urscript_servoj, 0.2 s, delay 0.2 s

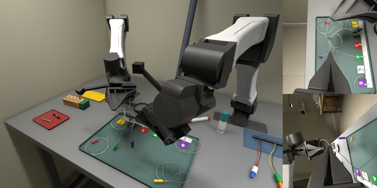R joints 30 -5 147 -39 70 -106, 431 -67 161, 62 75 -22, 1 -29 -96, 0. L joints 17 31 70 68 51 99, 447 31 167, -4 -65 -76, -98 19 -10, 0. Camera 751 217 422, -77 -44 -46, -49 87 -1
servoj([0.5172, -0.0896, 2.5740, -0.6760, 1.2154, -1.8437]) # right
rq_move(254) # right
servoj([0.3043, 0.5418, 1.2185, 1.1827, 0.8888, 1.7193]) # left
rq_move(255) # left

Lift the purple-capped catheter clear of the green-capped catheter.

servoj([0.5239, -0.0999, 2.5674, -0.6512, 1.2243, -1.7794]) # right
rq_move(255) # right
servoj([0.3042, 0.5326, 1.2184, 1.1834, 0.8872, 1.7194]) # left
